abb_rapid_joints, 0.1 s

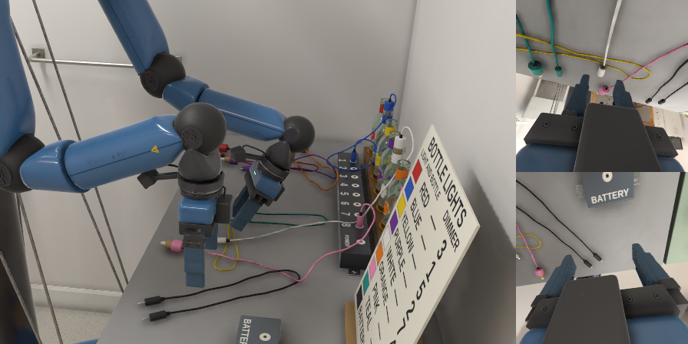R joints 6 0 114 0 -113 -6, 420 -251 157, 0 0 -100, 0 -100 0, 94. L joints -16 23 60 17 -110 33, 432 51 63, -51 -14 -85, 26 -96 0, 41. Torso joints 767. Base. Camera 582 -996 675, -9 90 -43, 99 12 3
T_ROB_R: MoveAbsJ [6.1,-0.2,113.7,0.2,-113.4,-6.0], vmax, fine, tool0;
T_ROB_R: g_MoveTo 94.0;
T_ROB_L: MoveAbsJ [-15.9,22.8,59.6,17.1,-109.8,33.0], vmax, fine, tool0;
T_ROB_L: g_MoveTo 40.9;
Set_torso [766.9];
Set_base [0.0,0.0,0.0];

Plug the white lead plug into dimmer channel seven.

T_ROB_L: MoveAbsJ [-17.4,22.0,56.0,17.5,-107.0,31.6], vmax, fine, tool0;
T_ROB_L: g_MoveTo 20.3;
Set_base [0.1,0.1,0.0];
